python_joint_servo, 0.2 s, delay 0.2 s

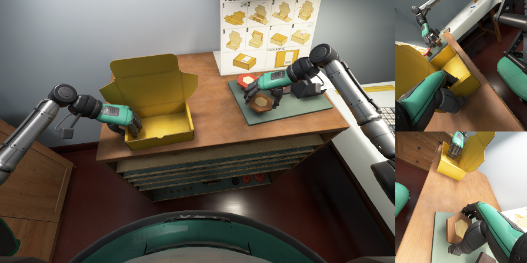R joints 37 38 -26 79 78 -80 -61, 519 -233 886, 0 0 -100, 28 96 0, 83, tips 15 -1 124, 21 96 126, 4 96 125, -12 97 122, -28 99 105. L joints 12 45 -15 99 82 -78 -68, 407 235 846, 0 -4 -100, -13 99 -4, 3, tips 16 -39 123, 22 -57 125, 3 -57 123, -13 -57 120, -27 -61 109. Torso joints 316. Base. Head 0 54. Camera 96 0 1358, 53 0 -85, 0 -100 0
right.servo_j([0.647, 0.662, -0.454, 1.378, 1.354, -1.400, -1.071])
right.gripper.move(0.083)
right.move_thumb(0.015, -0.001, 0.124)
right.move_index(0.021, 0.096, 0.126)
right.move_middle(0.004, 0.096, 0.125)
right.move_ring(-0.012, 0.097, 0.122)
right.move_little(-0.028, 0.099, 0.105)
left.servo_j([0.208, 0.791, -0.260, 1.728, 1.434, -1.366, -1.188])
left.gripper.move(0.003)
left.move_thumb(0.016, -0.039, 0.123)
left.move_index(0.022, -0.057, 0.125)
left.move_middle(0.003, -0.057, 0.123)
left.move_ring(-0.013, -0.057, 0.120)
left.move_little(-0.027, -0.061, 0.109)
torso.move(0.316)
base.move(0.000, 0.000, 0.000)
head.move(0.000, 0.949)

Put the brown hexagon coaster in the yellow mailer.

right.servo_j([0.649, 0.660, -0.455, 1.376, 1.354, -1.401, -1.071])
right.gripper.move(0.065)
right.move_thumb(0.016, 0.018, 0.125)
right.move_index(0.021, 0.086, 0.126)
right.move_middle(0.004, 0.091, 0.125)
right.move_ring(-0.012, 0.091, 0.122)
right.move_little(-0.028, 0.092, 0.108)
left.servo_j([0.208, 0.791, -0.263, 1.729, 1.427, -1.362, -1.189])
left.gripper.move(0.000)
left.move_thumb(0.021, -0.074, 0.102)
left.move_index(0.019, -0.034, 0.114)
left.move_middle(0.004, -0.047, 0.118)
left.move_ring(-0.012, -0.056, 0.119)
left.move_little(-0.027, -0.060, 0.109)
